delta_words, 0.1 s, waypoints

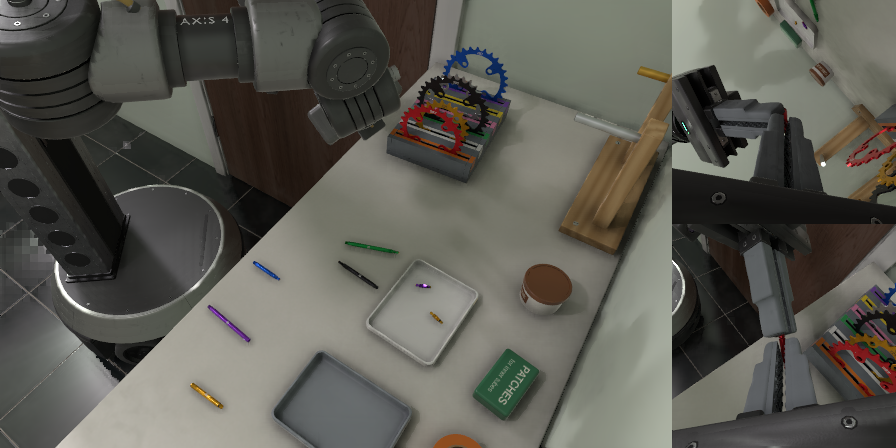R 12 454 577, 1 68 73, 82 -42 38, 5. L 1 461 607, 48 17 -86, 65 59 48, 3. Camera 594, -2 78 63, 100 3 0

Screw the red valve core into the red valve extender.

R down 1 tipaway 0 close 5 L right 0 tipaway 15 cw 5 tipright 27 close 3
